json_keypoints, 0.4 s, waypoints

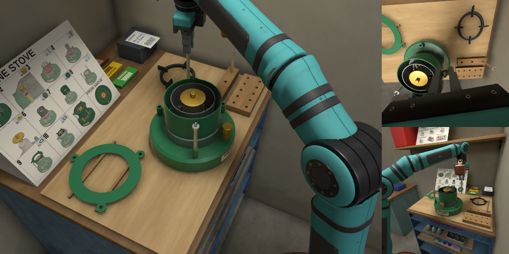R 529 -516 273, 0 0 -100, -8 -100 0, 17. Camera 366 248 827, 13 -64 -75, -98 -20 0
{"arm": {"points": [529.4, -515.9, 393.0, 530.5, -498.2, 272.9, 527.5, -534.8, 273.1]}}

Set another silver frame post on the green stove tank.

{"arm": {"points": [596.9, -431.4, 374.9, 598.3, -416.6, 255.0, 595.9, -446.2, 254.9]}}
